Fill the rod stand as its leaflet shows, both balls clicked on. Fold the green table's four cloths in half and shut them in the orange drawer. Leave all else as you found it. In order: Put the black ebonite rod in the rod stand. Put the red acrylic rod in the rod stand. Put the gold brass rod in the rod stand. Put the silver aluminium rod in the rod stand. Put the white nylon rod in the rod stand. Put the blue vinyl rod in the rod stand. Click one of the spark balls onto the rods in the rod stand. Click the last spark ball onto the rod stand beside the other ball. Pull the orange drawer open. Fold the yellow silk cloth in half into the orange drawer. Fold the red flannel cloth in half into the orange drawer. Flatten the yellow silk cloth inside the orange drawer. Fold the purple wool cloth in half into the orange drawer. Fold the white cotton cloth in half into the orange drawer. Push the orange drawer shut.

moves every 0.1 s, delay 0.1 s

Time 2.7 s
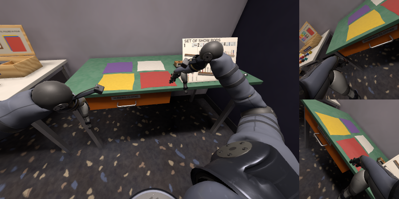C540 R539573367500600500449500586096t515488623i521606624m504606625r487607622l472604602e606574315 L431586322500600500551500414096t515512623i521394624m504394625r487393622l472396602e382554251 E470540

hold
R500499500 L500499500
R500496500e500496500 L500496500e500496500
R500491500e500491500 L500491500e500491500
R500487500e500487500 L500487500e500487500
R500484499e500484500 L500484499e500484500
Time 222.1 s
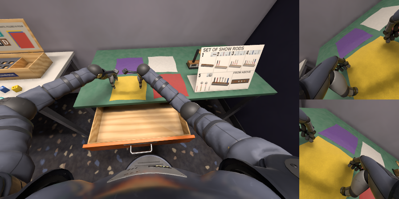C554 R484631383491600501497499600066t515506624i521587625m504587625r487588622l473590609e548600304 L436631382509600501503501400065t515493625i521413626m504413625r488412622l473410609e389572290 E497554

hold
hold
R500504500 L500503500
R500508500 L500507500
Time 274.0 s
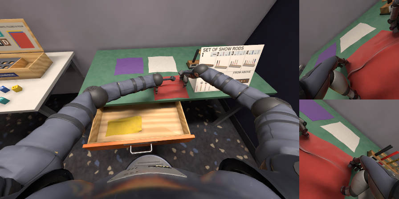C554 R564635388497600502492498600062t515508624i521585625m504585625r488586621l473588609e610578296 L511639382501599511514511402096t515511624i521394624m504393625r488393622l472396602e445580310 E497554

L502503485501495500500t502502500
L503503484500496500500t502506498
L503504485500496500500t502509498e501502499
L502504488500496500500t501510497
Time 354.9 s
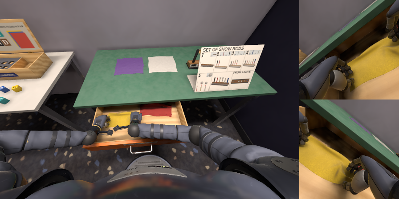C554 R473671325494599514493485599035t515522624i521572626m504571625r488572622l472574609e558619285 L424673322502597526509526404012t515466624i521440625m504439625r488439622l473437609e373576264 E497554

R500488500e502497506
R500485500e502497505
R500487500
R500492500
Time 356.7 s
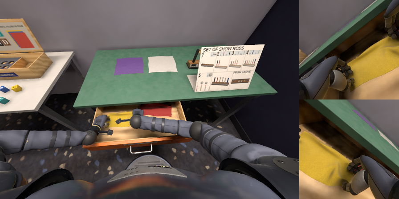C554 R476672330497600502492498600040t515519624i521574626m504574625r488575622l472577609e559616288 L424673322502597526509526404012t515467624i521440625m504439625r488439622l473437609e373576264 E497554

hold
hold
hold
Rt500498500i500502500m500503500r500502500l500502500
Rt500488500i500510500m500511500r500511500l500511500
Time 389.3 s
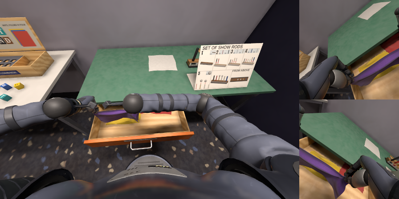C554 R479623322497600498491501600000t515537625i522548625m505548626r487547622l473549609e561592310 L426623318503600499508498400000t515464626i521451625m504451626r487453621l473451610e363551248 E497554

R502528481497500499500 L501528481496500500500
R501525483497500500500e503511492 L501525484497500500500
R501521486e503508494 L501521486497500500500
R501515491498500500500 L501515490
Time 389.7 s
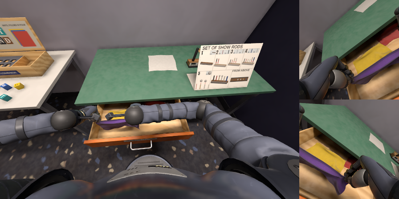C554 R479635314498600493491506599000t515537625i522548625m505548626r487547622l473549609e561599306 L426635310503600494509494401000t515464626i521451625m504451626r487453621l473451610e363552248 E497554

R501508495 L501508495
hold
hold
hold
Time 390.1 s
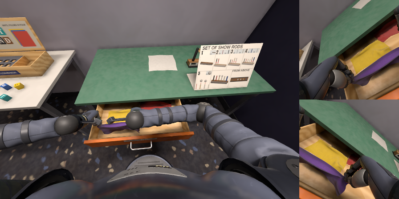C554 R479639311498600492491508599000t515537625i522548625m505548626r487547622l473549609e562600304 L426639307503600492508492401000t515464626i521451625m504451626r487453621l473451610e364554249 E497554

hold
hold
hold
hold
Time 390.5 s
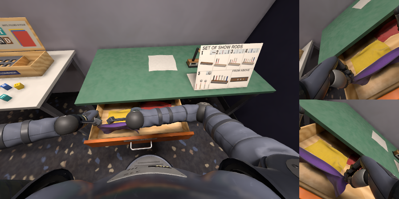C554 R479639311498600492491508599000t515537625i522548625m505548626r487547622l473549609e562600304 L426639307503600492508492401000t515464626i521451625m504451626r487453621l473451610e364553249 E497554

hold
hold
hold
hold
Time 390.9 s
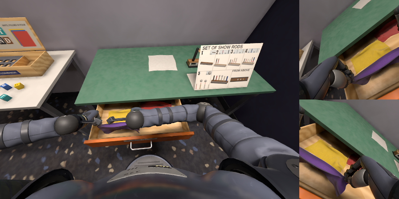C554 R479639311498600492491508599000t515537625i522548625m505548626r487547622l473549609e562600304 L426639307503600492508492401000t515464626i521451625m504451626r487453621l473451610e364553249 E497554

hold
hold
hold
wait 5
R500504504 L500504505
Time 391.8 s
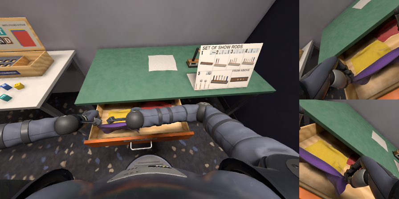C554 R479639311498600492491508599000t515537625i522548625m505548626r487547622l473549609e562600304 L426639307503600492508492401000t515464626i521451625m504451626r487453621l473451610e364553249 E497554

R500509510 L499509510
R500513515 L499513515
R499515518 L499515517
R498517519501500500500 L499516518501500500500
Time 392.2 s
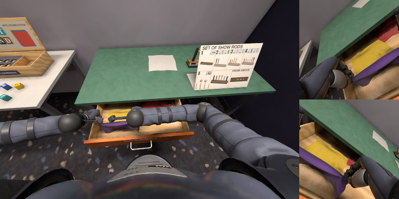C554 R479642315498600492491508599000t515537625i522548625m505548626r487547622l473549609e563600304 L426642311503600492508492401000t515464626i521451625m504451626r487453621l473451610e364554253 E497554

R499517518502500500500 L499517518502500500500
R499517516503500501500 L498518517503500500500
R499518516503500501500 L498518517503500500500
R499519516504500501500e499501499 L499518516504500500500
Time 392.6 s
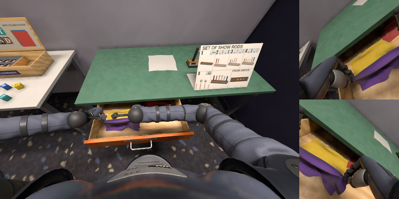C554 R479649323498600494492506599000t515537625i522548625m505548626r487547622l473549609e563601304 L425649318503600494508494401000t515464626i521451625m504451626r487453621l473451610e367557260 E497554

R499519516505500500500e498501499 L499519516505500500500
R499518516506500501500e498502498 L499519515505500500500
R499519515505500501500 L499518515505500501500
R499518516506500501500 L499518516506500501500
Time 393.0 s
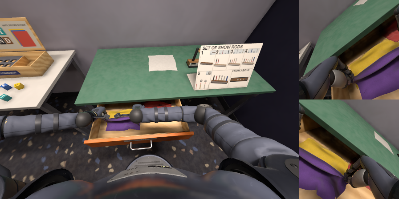C554 R478658330497600500491499600000t515537625i522548625m505548626r487547622l473549609e563602303 L425658326503600500508500400000t515464626i521451625m504451626r487453621l473451610e370562266 E497554

R499518516506500501500 L499518516507499501500
R499517515507500501500 L498517515507499500500e508514509
R499515513506501500500 L499515514506500500500
R499512510505500500500 L499512511505500501500
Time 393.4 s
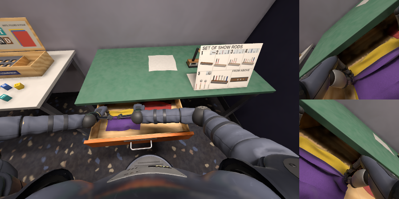C554 R477665337496600509492491599000t515537625i522548625m505548626r487547622l473549609e561604301 L424665333502600510509509401000t515464626i521451625m504451626r487453621l473451610e373568270 E497554

R499509508504500501500 L500509508504500501500
hold
R500501501501500500500 L500501501
hold
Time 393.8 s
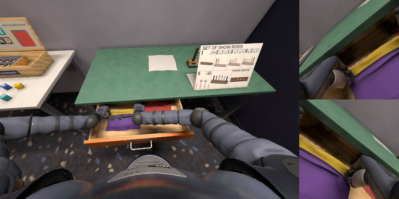C554 R477669341495599514492485599000t515537625i522548625m505548626r487547622l473549609e560605300 L424669336501599515509515401000t515464626i521451625m504451626r487453621l473451610e375572272 E497554

hold
R500494497499500500500 L500494497499500500500
R501487493497500500500 L500487493497500499500
R502481490495500500500e505492506 L501481490496500499500
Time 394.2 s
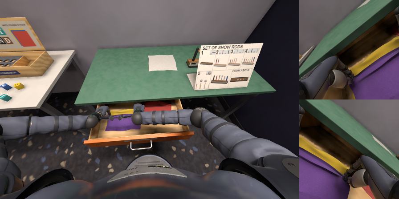C554 R477668340496599514492486599000t515537625i522548625m505548626r487547622l473549609e560605300 L424668336502599514509514401000t515464626i521451625m504451626r487453621l473451610e375571271 E497554

R502479488495500499500e505491507 L501478487495500500500
R501477487495500499500e504493506 L502477486495500500500
R501478485495500499500e504495504 L501478485495500500500
R501478484496500500500e504495504 L501478484496500500500
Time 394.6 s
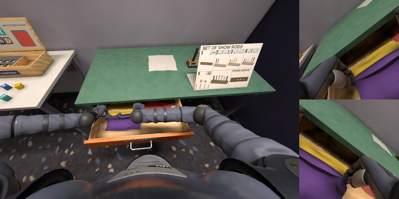C554 R478659335496600506492493599000t515537625i522548625m505548626r487547622l473549609e562602302 L425659330502600507509507401000t515464626i521451625m504451626r487453621l473451610e371565268 E497554

R502479483497500500500 L501479483496500500500
R502479482497500500500 L502480482
R501480482497500499500 L501480482498501500500
R501481481 L501481481498501499500
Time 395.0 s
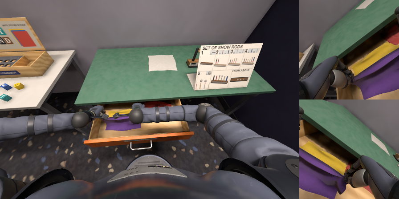C554 R478650327496600502492498600000t515537625i522548625m505548626r487547622l473549609e564601304 L425650322502600503509502400000t515464626i521451625m504451626r487453621l473451610e368560262 E497554

R501482480499500500500 L501483481498500499500
R502485480499500500500 L502485480
R502487481e498499501 L502486482
R501490485e497498502 L501489485
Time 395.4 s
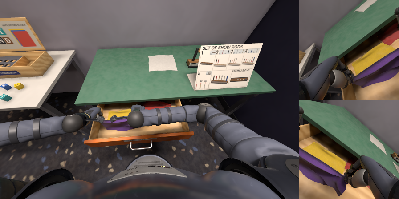C554 R479643319497600500492499600000t515537625i522548625m505548626r487547622l473549609e563601304 L426643314503600501509500400000t515464626i521451625m504451626r487453621l473451610e365556254 E497554

R501493489 L501493489
R501496494 L501497494
L501499498
hold
